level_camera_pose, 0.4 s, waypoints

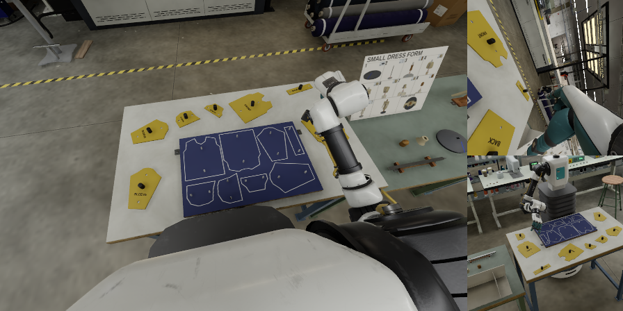R 327 465 511, 47 80 39, -35 -24 91, 72, tips 15 -12 123, 15 106 124, 6 43 74, -10 40 66, -21 39 59. Base. Camera 1489, 0 87 49, 100 0 0
R582616378547580539465476591072t500500500i500500500m500500500r500500500l500500500 B500500500

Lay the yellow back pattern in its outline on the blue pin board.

R574624374517597516493485599072
